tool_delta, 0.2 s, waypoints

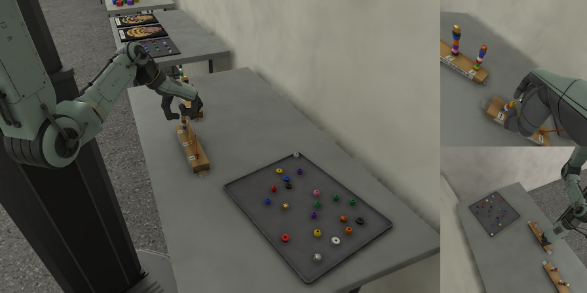R -134 517 828, 0 100 0, 96 0 30, 13, tips 22 34 129, 23 78 130, 8 53 88, -13 48 78. Base. Camera 594, -2 61 79, 100 3 0

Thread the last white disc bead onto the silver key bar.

R498501479500500500499t500500500i500501500m500500500r500500501 B500500500
